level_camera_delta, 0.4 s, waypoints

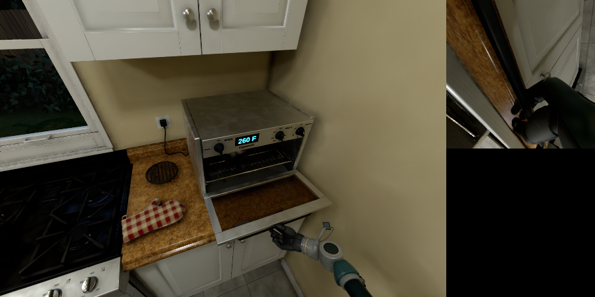R 192 668 363, -82 -25 51, -11 95 28, 2, tips 15 39 123, 24 57 125, 6 56 125, -10 42 57, -22 41 52. Base. Head -14 37. Camera 1615, 0 61 79, 100 0 0

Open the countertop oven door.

R500501498500500500540t500479501i499518500m501520500r500499506l501498505 B500500500
